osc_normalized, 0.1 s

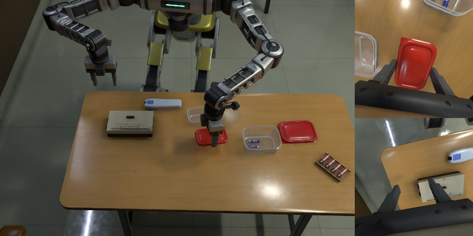R 400 -234 677, 0 0 -100, -16 99 0, 66. L 527 204 588, -1 0 -100, 95 30 -1, 77. Base. Camera 1411 231 1755, -63 -11 -77, -16 99 -1

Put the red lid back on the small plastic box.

[0.000, 0.000, 0.000, 0.000, 0.000, 0.000, -0.21, -0.097, -0.040, 0.015, 0.000, 0.000, 0.000, -0.22, 0.000, 0.000, 0.000]
